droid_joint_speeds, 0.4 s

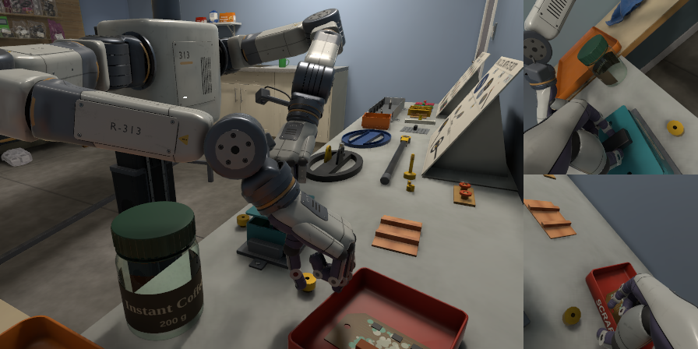R joints 86 68 -98 95 81 -42 11, 598 -355 53, 0 0 -100, 94 34 0, 20, tips 15 23 124, 15 71 125, 7 44 74, -10 40 66, -21 39 60. L joints 102 -2 -111 81 -62 36 158, 471 -202 93, 2 0 -100, 3 100 0, 9, tips 16 -30 124, 16 -63 125, 7 -45 62, -11 -43 56, -22 -41 51. Torso joints 731. Camera 708 -724 354, -44 82 -35, 88 47 -1

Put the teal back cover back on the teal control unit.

[0.00, 0.00, 0.00, -0.01, 0.01, 0.00, -0.01, 0.79, 0.000, 0.000, 0.000, 0.000, 0.000, 0.000, 0.000, 0.000, 0.000, 0.000, 0.000, 0.000, 0.000, 0.000, 0.000, -0.02, 0.00, -0.01, 0.00, 0.00, -0.02, 0.01, 1.00, 0.000, 0.000, 0.000, 0.000, 0.000, 0.000, 0.000, 0.000, 0.000, 0.000, 0.000, 0.000, 0.000, 0.000, 0.000, 0.000]
